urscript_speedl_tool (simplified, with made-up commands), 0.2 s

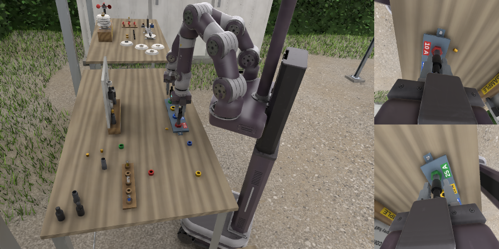R -36 731 1313, 1 100 0, 100 -1 -2, 35. L 17 724 1079, -1 100 0, -97 -1 -23, 23. Base. Camera 815, 5 59 81, 100 -8 0

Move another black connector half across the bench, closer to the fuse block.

right: speedl(in_tool([-0.002, 0.002, -0.001, 0.01, 0.00, -2.09]), a=5)
right: rq_move(161)
left: speedl(in_tool([0.003, -0.001, 0.019, 0.00, 0.00, 0.00]), a=5)
left: rq_move(252)
set_base([0.000, 0.000, 0.00])
